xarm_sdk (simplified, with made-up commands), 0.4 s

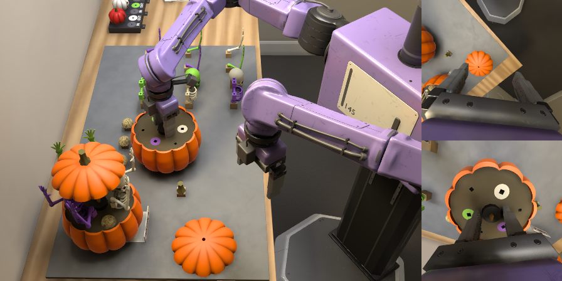R 461 -384 133, 1 0 -100, -6 100 0, 47. L 424 -23 292, 0 0 -100, 0 100 0, 94. Base. Camera 817 428 1100, -34 -55 -76, -84 54 -2
right.set_servo_cartesian([461.4, -383.6, 132.8, -179.8, 0.4, -176.6])
right.set_gripper_position(423)
left.set_servo_cartesian([423.8, -23.2, 292.3, -180.0, 0.0, -179.9])
left.set_gripper_position(850)
base.move(0.0, 0.0, 0.0)

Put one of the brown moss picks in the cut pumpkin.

right.set_servo_cartesian([461.7, -383.9, 142.5, -179.8, 0.4, -176.6])
right.set_gripper_position(426)
left.set_servo_cartesian([423.9, -23.3, 292.2, -180.0, 0.0, -179.9])
